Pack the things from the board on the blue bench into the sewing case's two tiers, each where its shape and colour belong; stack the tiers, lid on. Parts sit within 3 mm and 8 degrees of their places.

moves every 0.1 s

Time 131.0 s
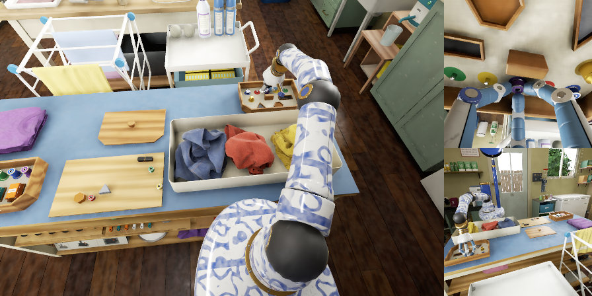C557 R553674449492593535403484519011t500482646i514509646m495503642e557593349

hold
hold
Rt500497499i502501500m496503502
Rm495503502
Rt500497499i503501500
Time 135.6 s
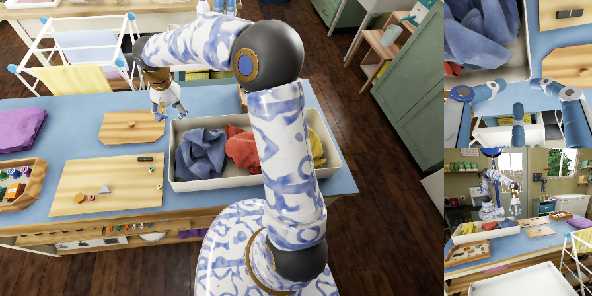C557 R457636377502599517417493555040t500472647i524514647m476514647e513543318

R449500461496506501500
R449500461496505501500
R449500461497505501500
R448499462497505501500
R449500462497505501500
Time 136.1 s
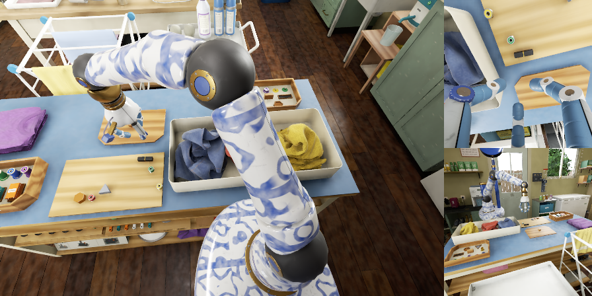C557 R430636357503599511423495563040t500472647i524514647m476514647e497548316

R449500462497505501500
R449500460497505501500
R449500461497505501500
R449501462497505502500
R449505462497505502500
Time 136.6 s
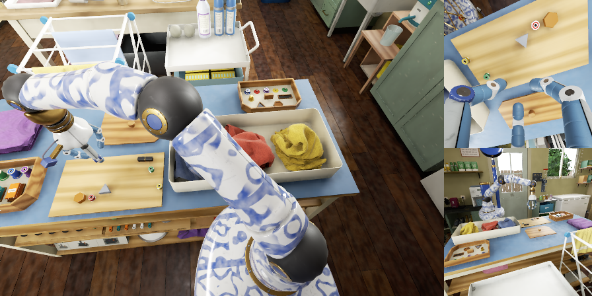C557 R403636337503600505429498571040t500472647i524514647m476514647e478560310

R451514463498505502500
R456525466498504501500
R464539473498504501500
R472549480498504502500
R483550489498503502500
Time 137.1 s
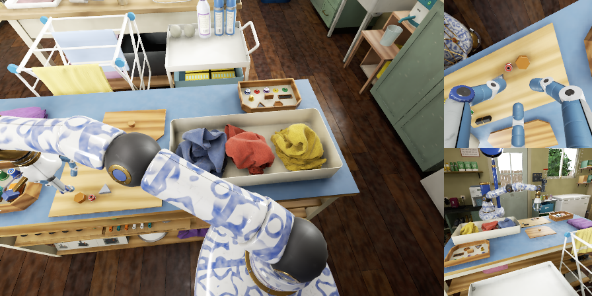C557 R382651321502600501435500576040t500472647i524514647m476514647e460583301

R491545494499502502500
R496534498
R498521500500501501500
R499510501
hold
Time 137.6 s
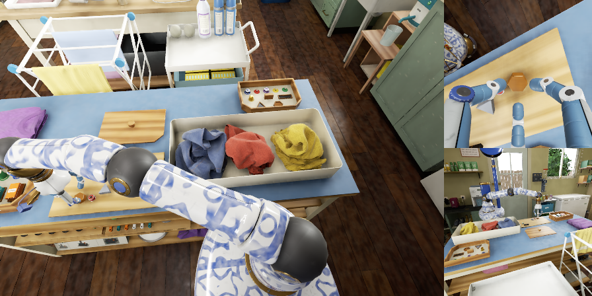C557 R379667319500600500437500578040t500472647i524514647m476514647e457592300

R501500500
hold
hold
R501506499
R501513499
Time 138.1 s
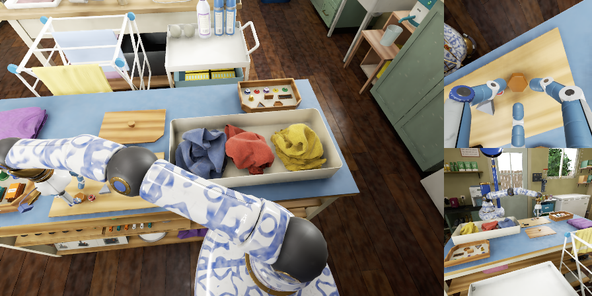C557 R380668319500600500437500578040t500472647i524514647m476514647e457591300

R501515499
R501512500
R501506500
R500502500
hold
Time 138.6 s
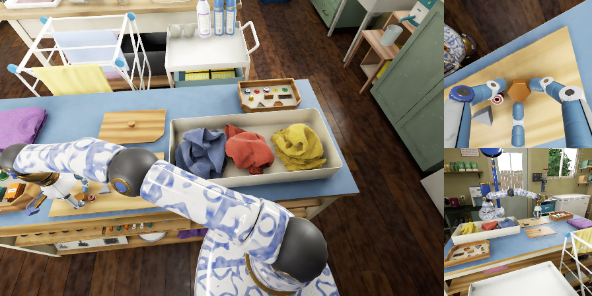C557 R380673319500600500437500578040t500472647i524514647m476514647e457593301

hold
Rt500503500i497499500m503498500
Rt500505500i495497500m504497500
Rt500505500m504497500
Rt500505500i495497500m505497500
Rt500505500i495497500m505497500
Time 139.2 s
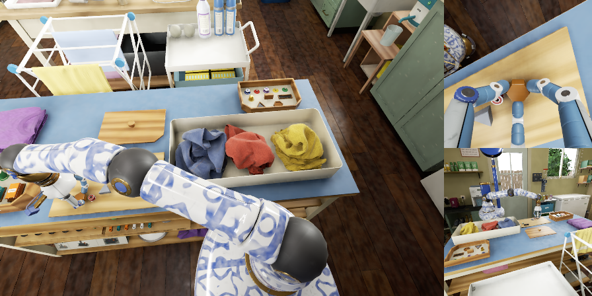C557 R380673319500600500437500578029t500478647i520511647m480511647e457593301

Rt500501500i499499500m501500500
Rt500504498i495497497m505497497
Rt500507497i490495495m509495495
Rt500509496i488493494m512493494
hold
Rm511494495
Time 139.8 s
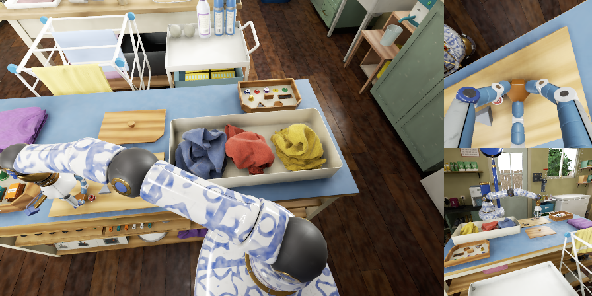C557 R380673319500600500437500578026t500479646i518510647m481511646e457593301

hold
hold
R500488500500501500500
R501474501500502500500
R504456502500504500500e507478504
R508446504500506500500
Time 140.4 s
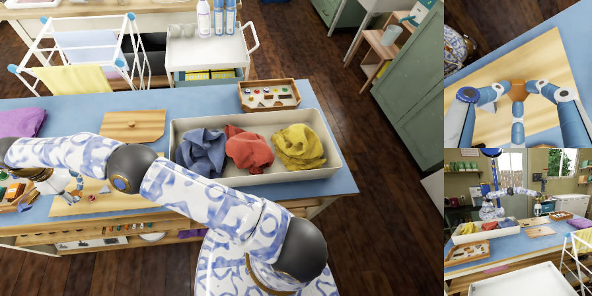C557 R380663319500600500439500580026t500479646i518510647m481511646e459588301

R516442510499508500500
R526445515499509500500
R538455522500511499500
R547468527500511499500
R553482531500512499500
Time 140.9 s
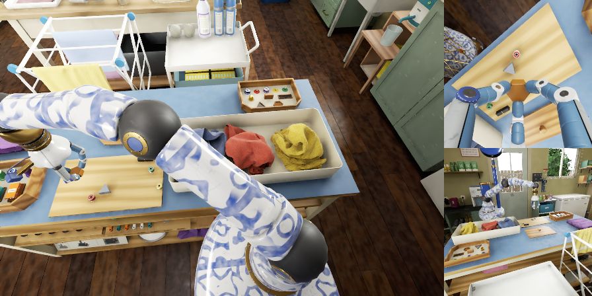C557 R395638328500600500454499589026t500479646i518510647m481511646e473564307

R556493533499512500500
R557498534499513499500
R558499534499513499500
R557500533500513499500
R556500533500514500500
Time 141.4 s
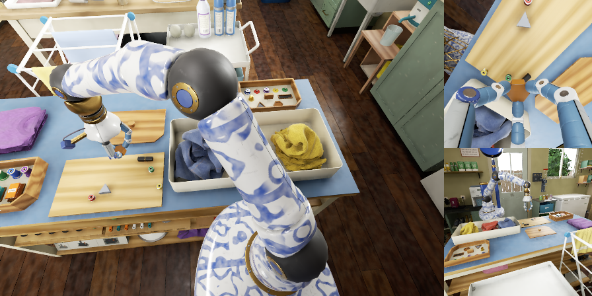C557 R425637345499600500475500597026t500479646i518510647m481511646e495547312

R556500533500514499500
R556500533500514499500e531487505
R556500533500514499500
R556500533499515500500
R556500533500515500500
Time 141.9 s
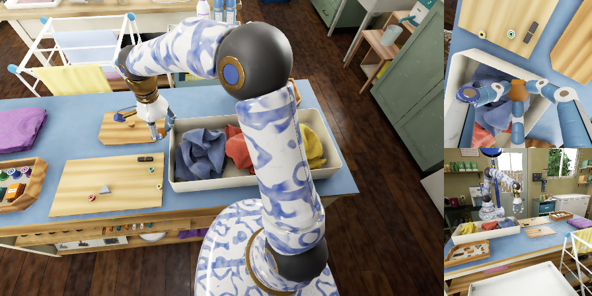C557 R454637362499600500501500600026t500479646i518510647m481511646e511541314

R556500533500515499500
R556499534500515499500
R556500534500515499500
R556500533500514500500
R556500533500514500500
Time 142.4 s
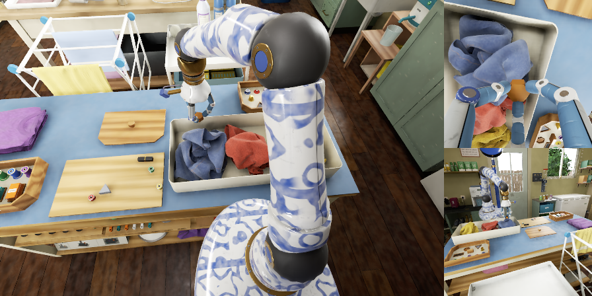C557 R483637379499600499527501596026t500479646i518510647m481511646e522539316

R556500533500514500500
R556500533500514499500
R556499533500514499500
R556499533501514499500
R557500533501514500500
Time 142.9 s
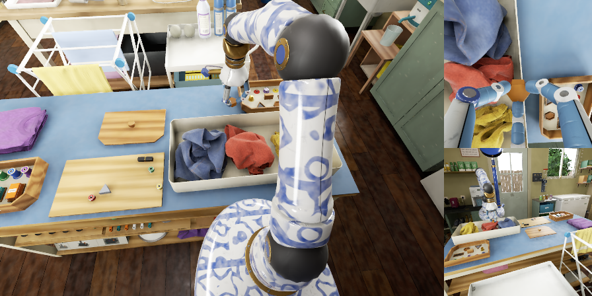C557 R513637396499600499551501586026t500479646i518510647m481511646e531543323

R556500533500513500500
R556500533500512500500
R557501534501512500500e523524522
R556503533501512499500e523528523
R556506533501511499500
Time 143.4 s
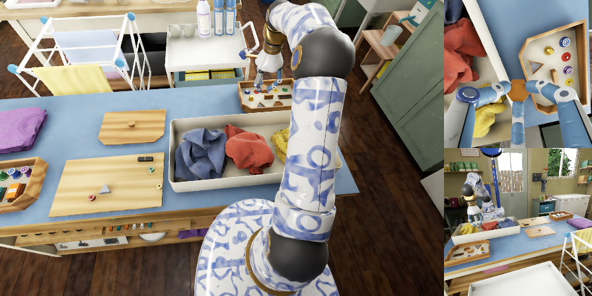C557 R542637413499600500569501572026t500479646i518510647m481511646e542555334

R553515531501510500500
R548526528501510500500
R535542521500509500500
R521553514500507499500
R509554506501504499500
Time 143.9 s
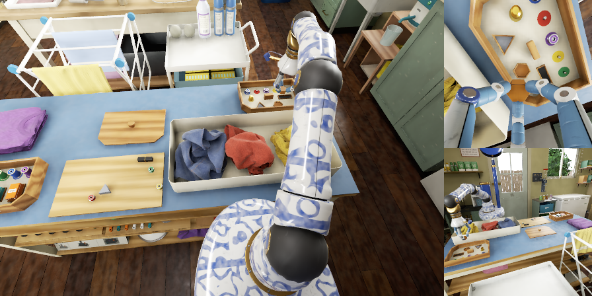C557 R563654425498600499580502560026t500479646i518510647m481511646e551578346

R503548502
R500535500
R499522500
R499510500i488495494m510493495
hold
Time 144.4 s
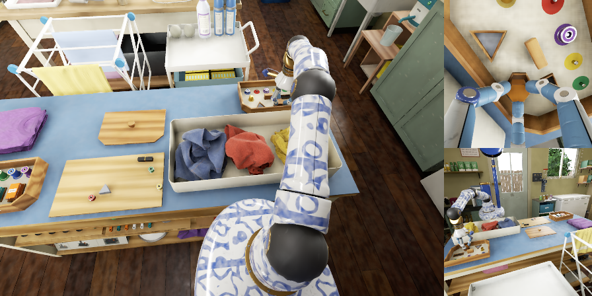C557 R564670425499600500581501559026t500479646i518510646m481510646e551585348

hold
Ri490494495m511494495
R499500500
R499501501
R498502502499500499500
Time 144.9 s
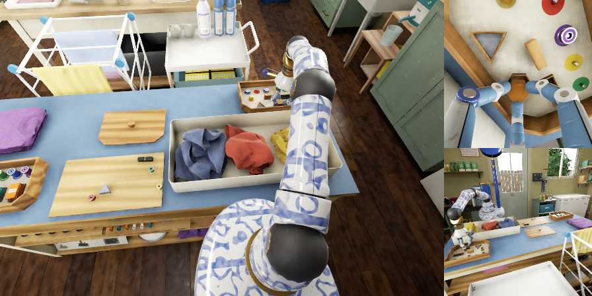C557 R564670425499600500581501559026t500479646i518511646m481510646e551585348

R499504502
R499505501
R500505500
R500505500
R500504500
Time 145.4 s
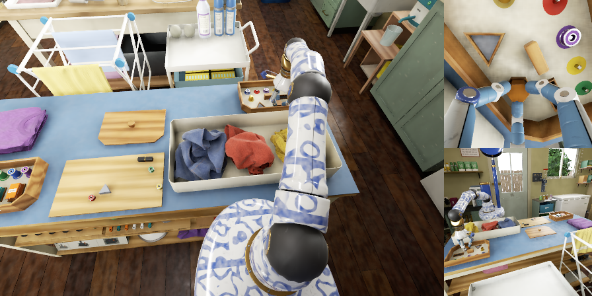C557 R564673426500600499581500559026t500479646i518511646m481510646e550588349

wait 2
Rt500504498i495497498m506497498
Rt500499500i499500500m500499500
Ri501500500m499500500
Rt500499500i501501500m499501500
Rt500498500i502501500m498501500
Rt500497500i502501500m498501500
Rt500493500i506503500m495503500
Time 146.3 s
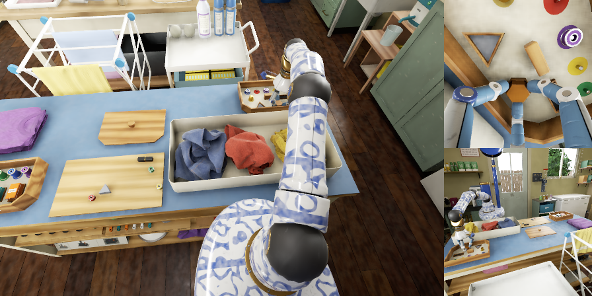C557 R564673426500600499581500559033t500475647i521512646m478512647e550588349

Rt500495500
Ri504502500
Rt500499500
Rm500501500
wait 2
R500488500t500505500i496498500m505498500
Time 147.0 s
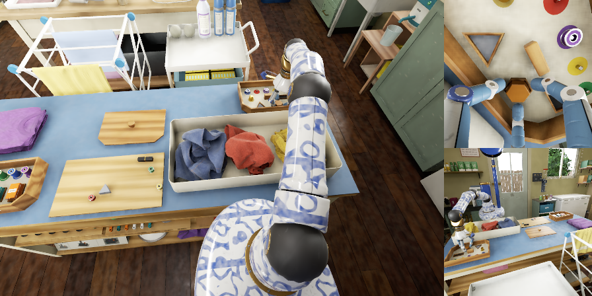C557 R564673426500600499581500559043t500471647i525515647m475515647e550588349

R500474500
R500457499500499500500i496498500m504498500
R497446498500498500500t500503499i496497499m505497498
R487442492500496500500t500501500i499499500m501499500
R474447484500494500500
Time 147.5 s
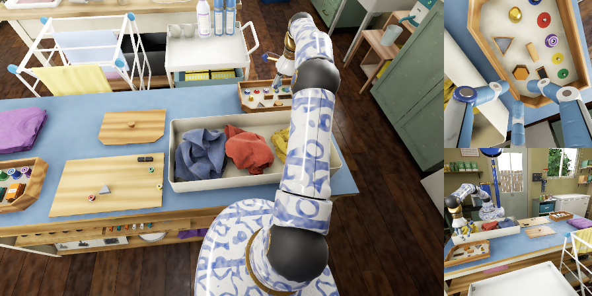C557 R560649424500600500578500562031t500476646i520512646m480512646e549576345

R461461475499493500500
R451474470499492500500
R446487467499492501500
R444494465499491501500e482466474
R444499465499491500500e483473476
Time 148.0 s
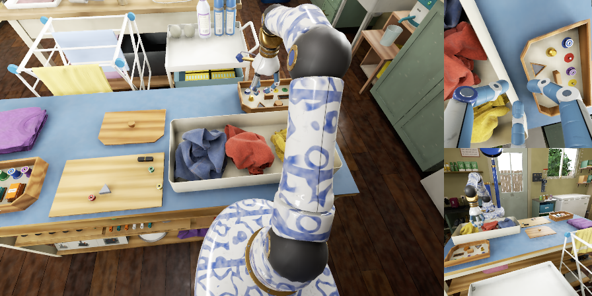C557 R535639408500600500568500573032t500476647i521512646m480512647e539553332

R444500466500491500500
R443500466499490500500
R444499465499490501500
R445500466499490501500
R445500466500489500500
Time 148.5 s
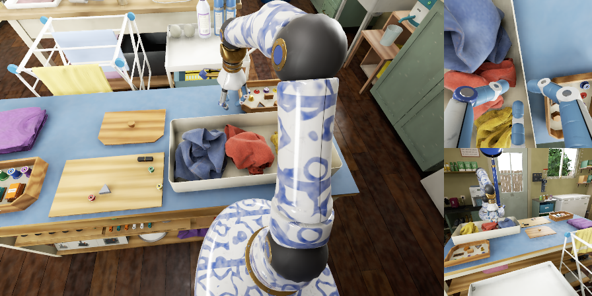C557 R505639391500600500554500584032t500476647i521512646m480512647e529542321

R444500465500489500500
R444500466499489500500
R444499466499489501500
R445500466499489501500
R445499465500489501500
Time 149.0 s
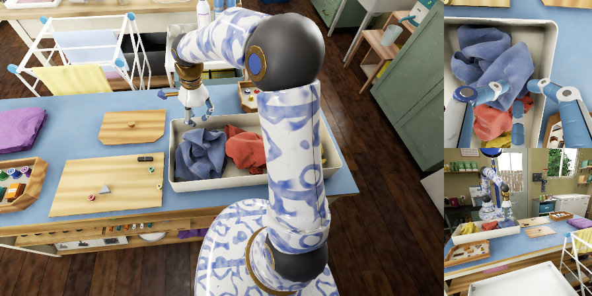C557 R476639373500600500536500593032t500476647i521512646m480512647e519539315

R445499465500488500500
R444500466500488500500
R444500466499489500500
R444500465499489501500
R445500465500489501500e477509499
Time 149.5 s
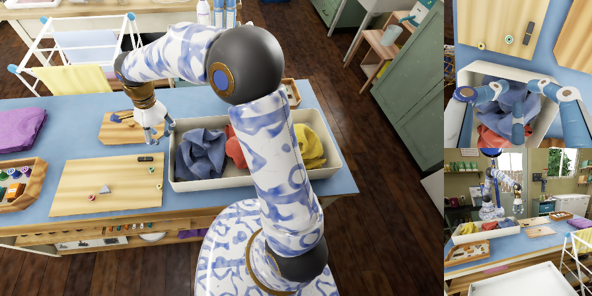C557 R447639355500600500516500599032t500476647i521512646m480512647e507541311

R445499466500490501500
R445500466500490500500
R445501466500490501500
R445502466500490501500
R447509467500491501500
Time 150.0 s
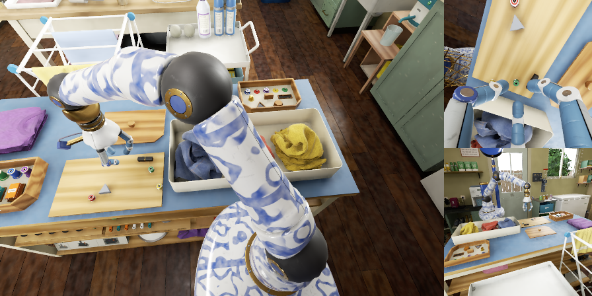C557 R418639338500600500498500600032t500476647i521512646m480512647e491548310

R449519468500492501500
R457533473500492501500
R465544479500492501500
R478548487500494501500
R488545493500495501500
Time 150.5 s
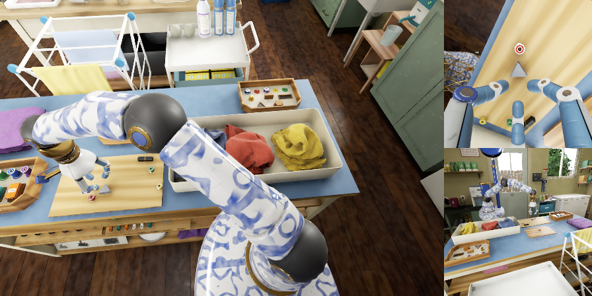C557 R400659327501600499485501599032t500476647i521512646m480512647e474565308

R496534498
R499522500500498501500
R500510501
hold
hold
R501500500
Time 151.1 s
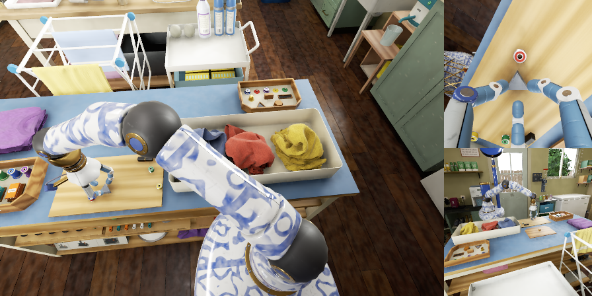C557 R399667326500600499483501598032t500476647i521512646m480512647e471570309

R501501500
R501507500
R500513499
R500515499
R500512499
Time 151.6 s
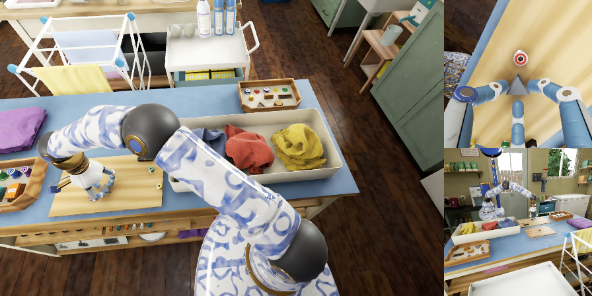C557 R399672326500600499483501598032t500476647i521512646m480512647e470572309

hold
R500502500
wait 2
Rt500505500i496498500m505497500
hold
Rt500505500i496498500m505497500
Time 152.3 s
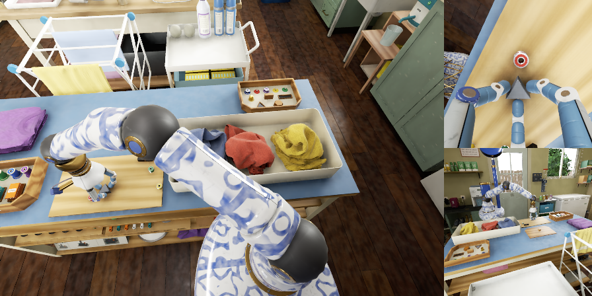C557 R399673326500600499483501598025t500480647i518511647m483510647e469573310

Rt500505500i496498500m505497500
Rt500505500i496498500m505497500
Rt500501500i498499500m501499500
Rt500503498i496497498m505497497
Rt500506496i492495495m509495494
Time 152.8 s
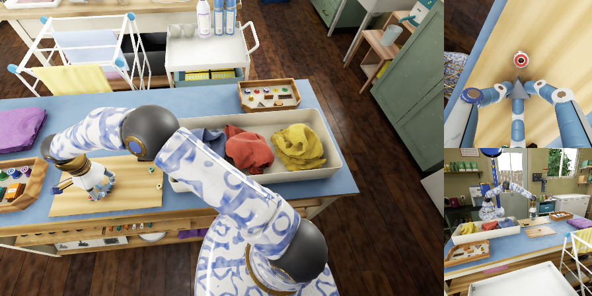C557 R399673326500600499483501598019t500483647i516509647m486508647e469573310

Rt500509496i489493494m512493493
Ri489494494m511494494
hold
hold
R501488500t500508496e504495502
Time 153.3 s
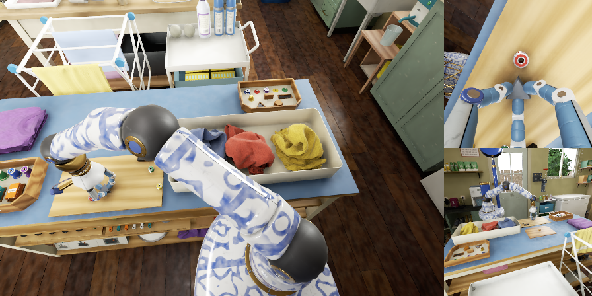C557 R399673326500600499483501598017t500483646i515509646m487508646e469573310

R501474500e508487501
R504457503
R507446505
R516441511499500499500
R526445518
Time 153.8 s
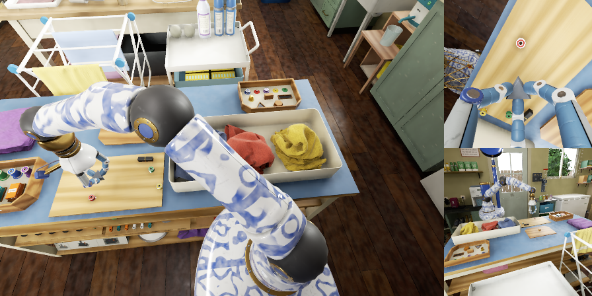C557 R403652329500600499483501599017t500484646i515509646m487508646e477561309

R537456525498501500500
R545469530
R551483535498501499500
R554493538
R555499538499501499500
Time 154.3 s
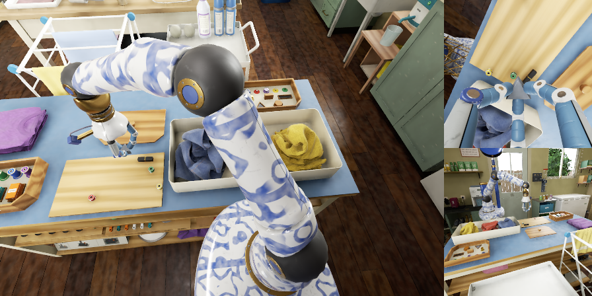C557 R429638346499600496484503599017t500484646i515509646m487508646e495548313

R555500538499501499500
R555500537498501499500e532493512
R554500537498501499500
R555500537498501499500
R554500538
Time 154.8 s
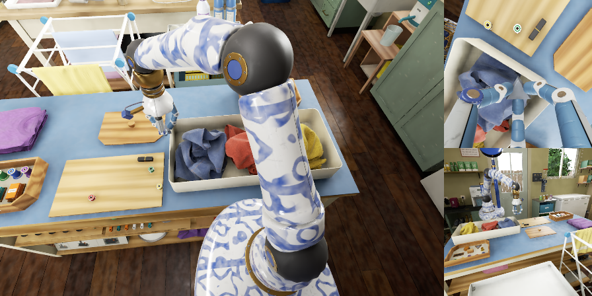C557 R457638365500600493486507599017t500484646i515509646m487508646e511544318

R554500537499501500500
R555500538499501499500
R554500537498501499500
R554500537
R554500537499501500500
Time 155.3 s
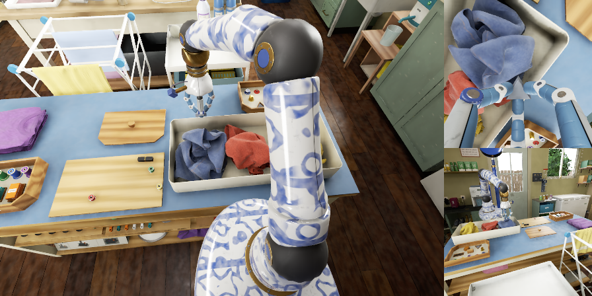C557 R486638384500600490487510599017t500484646i515509646m487508646e523545324

R555500537499501500500
R553500537499501499500m510493495
R554500538499501499500
R555500538499501499500e521523521
R555500537499501500500
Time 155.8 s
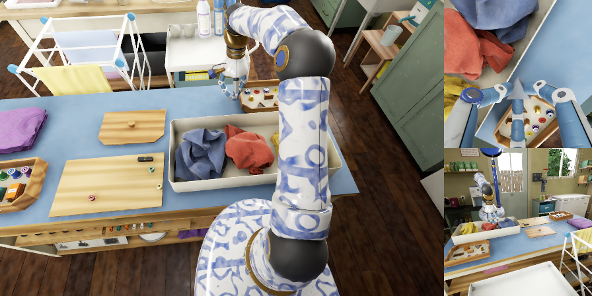C557 R514638403500599487489512599017t500484646i515509646m486508646e534554334

R554502537
R554505537499501500500
R551514536
R548525533
R536540525500500499500
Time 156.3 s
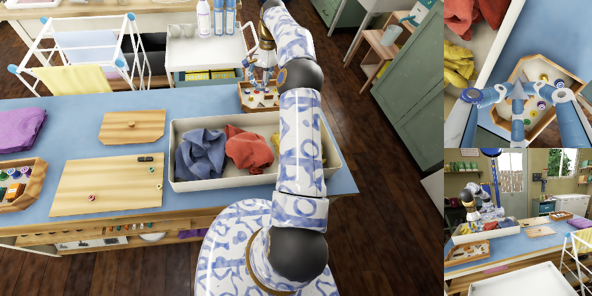C557 R541645421499599486490514599017t500484646i515509646m486508647e541577347

R524552517
R510554508500500499500
R502549503
R499535501
R499522501
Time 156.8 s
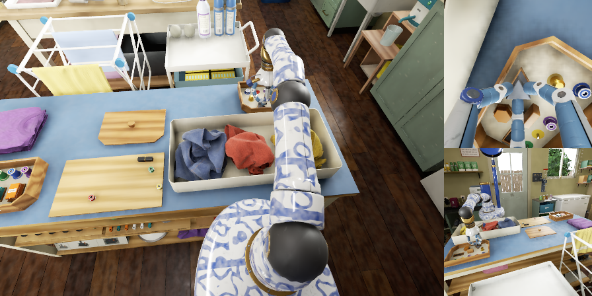C557 R545668423500599485490515598017t500484646i515509646m486508647e542596352

R500510500
R500503500
hold
hold
R500500500
R499501502
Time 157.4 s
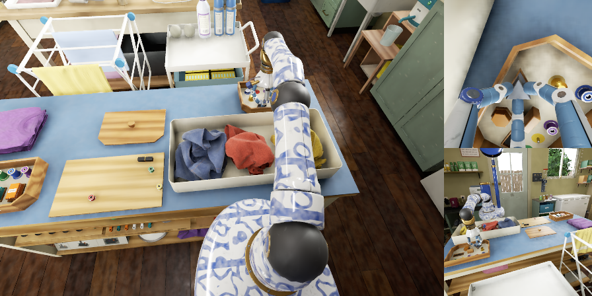C557 R545670424500599485490515598017t500484646i515509646m486508647e542597352

R498502503499500499500
R499504502
R499505500
R501505499
R500505499
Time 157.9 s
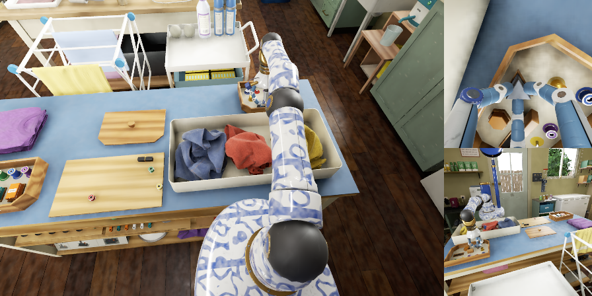C557 R544672424501599484491516598017t500484646i515509646m486508647e540603353

hold
hold
hold
Rt500496500i502501500m498501500
Rt500497499
Rt500497499i502502499
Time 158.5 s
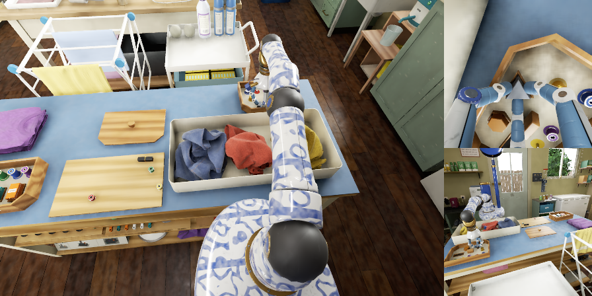C557 R544673424501599484491516598021t500481646i516509646m485508647e541602353

Rt500497500i502502500m498502500
Rt500499501i503502500
Rm499501500
Rt500501501
hold
Rt500500501
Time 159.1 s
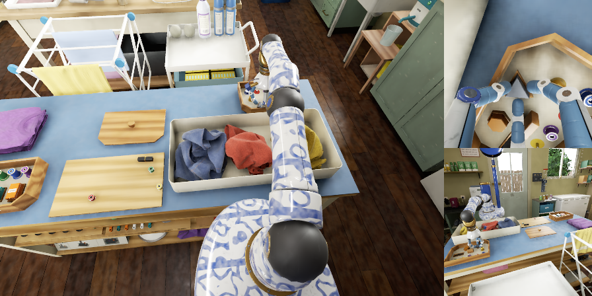C557 R544673424501599484491516598027t500479647i520512646m482510647e541602353

Rt500499500m499500500
Ri500500501
Rm499501500
R500498500t500497500i501500501m497502500
R500488500t500496500i502501500m496503500
R500475500t500496500
R500458499
R498446496500498500500
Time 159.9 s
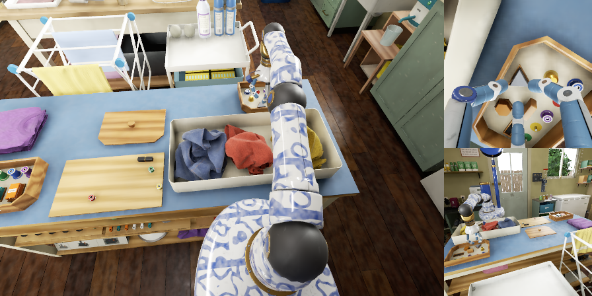C557 R544660424501599485490515598034t500475647i522513647m479513647e540598352

R491441492501496499500
R481443487502493499500
R467455479502491499500
R455469471502490498500e492439472
R448483465502490498500
